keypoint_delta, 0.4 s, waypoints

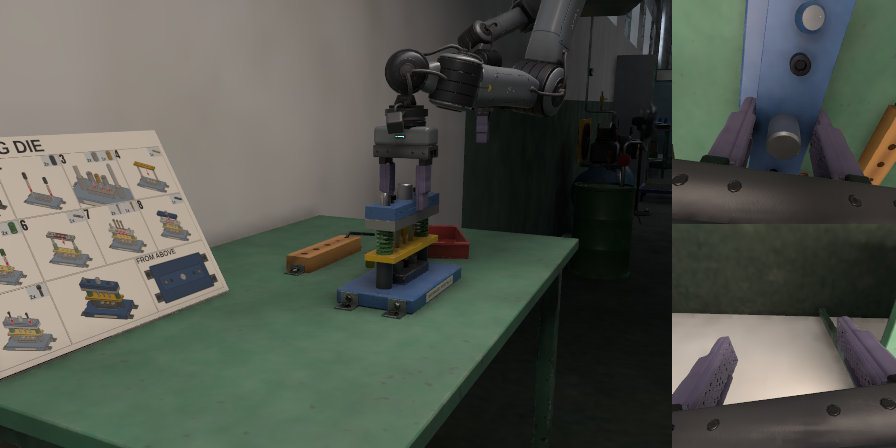R 415 93 1868, 0 100 0, -27 0 -96, 94. L 114 158 1070, 0 100 0, -88 0 47, 50. Base. Camera 1160, 0 18 98, 100 0 0

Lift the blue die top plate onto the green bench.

L500485500510499496492499505 B500500500
